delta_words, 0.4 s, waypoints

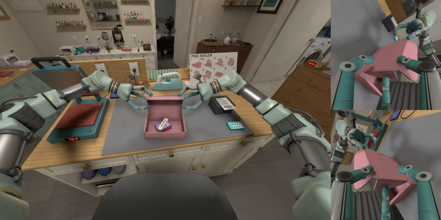R 95 364 465, -88 47 0, 47 88 2, 62, tips 0 -40 147, 33 19 147, -34 19 146. L -97 364 464, 88 47 1, 47 -88 -2, 61, tips 0 39 147, 33 -19 147, -34 -19 146. Base. Head -1 43. Camera 1404, 0 69 73, 100 0 0

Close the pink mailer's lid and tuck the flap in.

R down 8 near 36 tipaway 20 close 1t500503500i500500500m500501500 L right 1 down 7 near 36 tipaway 21 close 1t500499500i500500500m501500500 B500500500 E499500
